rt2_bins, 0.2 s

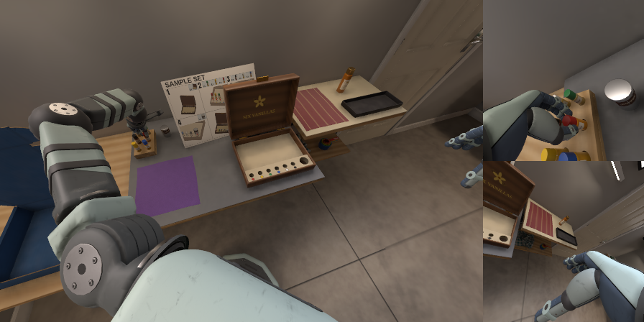R 458 -277 383, -1 0 -100, 100 0 -1, 81, tips 13 -10 103, 18 89 104, 3 90 105, -11 90 102. L 439 666 76, -1 0 -100, -20 -98 0, 13, tips 13 -25 105, 20 -51 105, 5 -50 106, -9 -34 56. Base. Head 24 55. Camera 119 31 649, 52 23 -82, 41 -91 0

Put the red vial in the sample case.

0 128 128 128 128 128 128 0 128 128 128 128 128 128 128 128 128 128 128 128 128 129 135 128 128 128 255 128 126 127 128 128 127 128 127 127 128 128 127 128 128 128 128 128
